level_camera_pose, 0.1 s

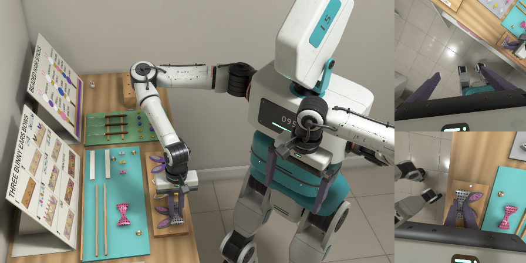R -25 1200 1005, 0 100 0, -99 0 -17, 17. L 272 877 803, 0 100 0, -77 0 64, 128. Base. Camera 1235, 2 65 76, 100 -4 0
R494800501500600500401500483017 L568719451500600500423500564128 B500500500

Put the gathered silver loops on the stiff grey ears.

R494801502500600500401500483000
